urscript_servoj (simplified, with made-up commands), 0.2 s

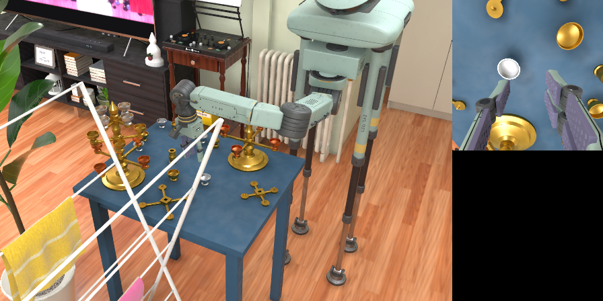R joints -7 104 85 90 72 99 -71, 621 -330 116, -9 7 -99, -26 -97 -5, 45. Torso joints 616. Base. Camera 1770 406 1044, -73 -39 -56, -47 88 0
servoj([-0.1142, 1.8080, 1.4842, 1.5742, 1.2484, 1.7352, -1.2352])
rq_move(160)
set_torso([0.616])
set_base([0.000, 0.000, 0.0000])

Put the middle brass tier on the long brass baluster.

servoj([-0.0698, 1.7833, 1.5397, 1.3930, 1.3286, 1.6904, -1.1673])
set_base([0.000, 0.000, 0.0001])
